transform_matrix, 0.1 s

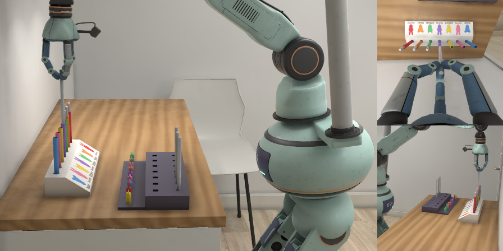R 626 59 280, 2 3 -100, 51 86 3, 3, tips 0 -8 146, 10 5 146, -8 5 146. Base. Camera 429 1638 558, -9 -96 -26, -100 9 2
matrix: -0.861 0.508 0.017 0.626 0.508 0.861 0.027 0.059 -0.001 0.032 -0.999 0.280; gripper: 0.003; thumb: 0.000 -0.008 0.146; index: 0.010 0.005 0.146; middle: -0.008 0.005 0.146
base: 0.000 0.000 0.000

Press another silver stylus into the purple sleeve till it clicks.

matrix: -0.861 0.508 0.017 0.626 0.508 0.861 0.027 0.060 -0.001 0.032 -0.999 0.244; gripper: 0.004; thumb: 0.000 0.007 0.137; index: -0.009 -0.006 0.133; middle: 0.012 -0.005 0.133
